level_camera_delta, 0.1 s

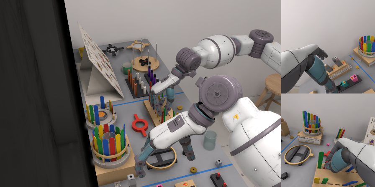R 90 879 1017, 3 94 -34, -100 1 -6, 0, tips 21 46 153, 25 67 156, 8 54 93. L 65 645 543, 0 100 0, 96 0 27, 119, tips 22 14 152, 30 -130 154, 6 -130 154. Base. Camera 975, 0 61 79, 100 1 0

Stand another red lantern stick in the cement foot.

R500500500500500500500t500503500i500498500m500500500 L500500500 B500500500
